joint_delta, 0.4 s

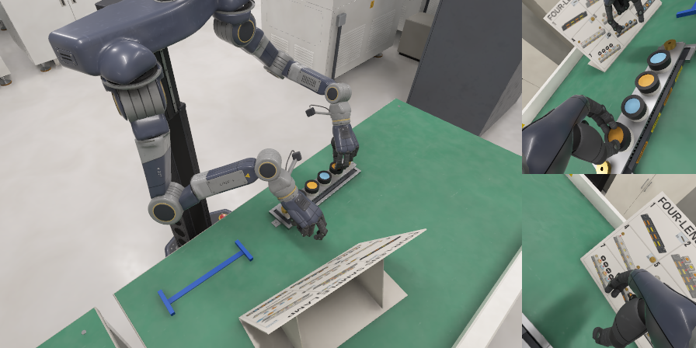R joints 37 17 -63 103 -5 -79 34, 482 -119 103, 0 0 -100, 100 -9 0, 59, tips 15 10 125, 23 84 125, 7 84 125, -10 40 66, -21 39 60. L joints 71 45 -91 92 65 -59 -35, 467 200 77, 0 -1 -100, -64 77 0, 16, tips 15 -31 125, 24 -62 125, 6 -63 125, -10 -40 66, -22 -39 59. Torso joints 660. Base. Camera 653 -660 906, -35 60 -72, 88 47 -3

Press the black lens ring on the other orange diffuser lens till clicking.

R495507502495505499504501t500499500i500500500m500500500r500500500l501501499 L494497487477502521489501t500499500i500499500m500499501r500500500l500500500 T499 B500500500
